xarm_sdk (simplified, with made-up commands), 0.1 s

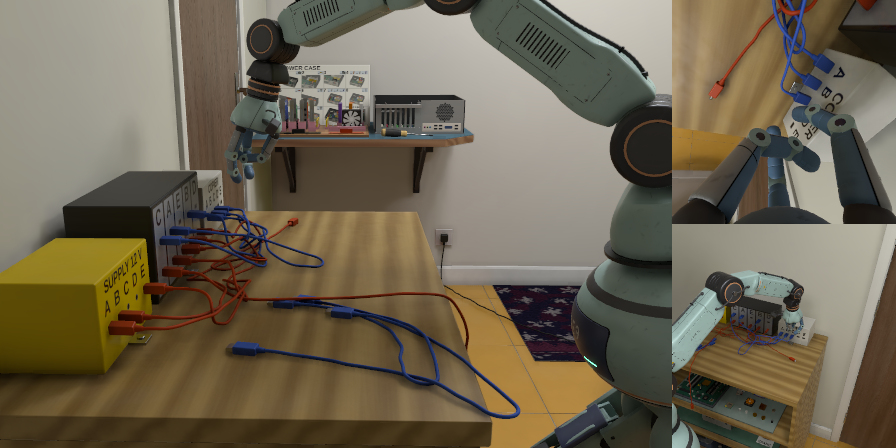R 604 -259 928, 25 -1 -97, 97 -7 25, 27, tips 0 28 103, 17 9 146, -16 -5 141. Base. Camera 405 944 1160, 2 -96 -26, -100 -2 -1
arm.set_servo_cartesian([603.9, -258.7, 928.1, 165.7, -0.4, 85.7])
arm.set_gripper_position(163)
arm.move_thumb(0.0, 28.3, 102.6)
arm.move_index(17.2, 9.3, 146.2)
arm.move_middle(-16.2, -5.4, 141.4)
base.move(0.0, 0.0, 0.0)

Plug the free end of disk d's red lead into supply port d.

arm.set_servo_cartesian([593.1, -262.4, 924.0, 166.9, -1.3, 71.6])
arm.set_gripper_position(166)
arm.move_thumb(0.0, 28.3, 101.6)
arm.move_index(17.1, 9.3, 146.3)
arm.move_middle(-16.2, -5.5, 141.4)
base.move(-0.1, 0.0, 0.0)
